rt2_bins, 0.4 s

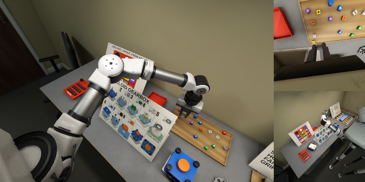R 788 -207 147, 0 -1 -100, 13 -99 1, 20. Base. Camera 341 -230 727, 53 42 -74, 64 -77 2

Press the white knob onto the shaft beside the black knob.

0 133 216 148 128 128 154 228 128 128 128
